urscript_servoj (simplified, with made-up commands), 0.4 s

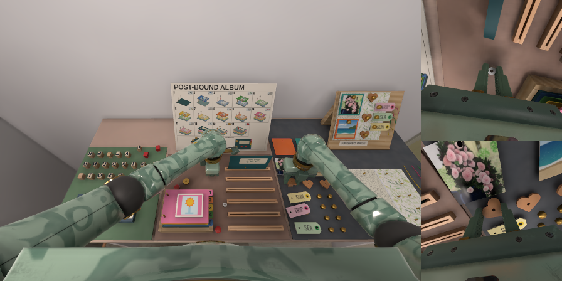R joints 19 31 -27 80 72 -112 60, 384 -328 803, -15 -3 -99, -11 -99 4, 35. L joints 39 -4 -58 57 58 -99 -10, 425 -5 807, -1 1 -100, -100 0 1, 14. Torso joints 445. Base. Head 0 54. Camera 107 0 1472, 58 0 -81, 0 -100 0
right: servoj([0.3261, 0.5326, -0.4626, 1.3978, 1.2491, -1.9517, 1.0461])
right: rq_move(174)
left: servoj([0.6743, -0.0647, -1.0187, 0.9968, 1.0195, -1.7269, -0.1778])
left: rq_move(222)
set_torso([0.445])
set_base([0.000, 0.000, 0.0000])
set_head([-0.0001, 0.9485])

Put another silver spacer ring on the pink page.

right: servoj([0.2579, 0.5509, -0.4315, 1.5093, 1.1853, -1.9053, 1.2037])
right: rq_move(183)
left: servoj([0.6185, 0.0354, -0.9429, 1.3779, 1.1948, -2.1128, 0.0737])
left: rq_move(255)
set_head([0.0025, 0.9474])
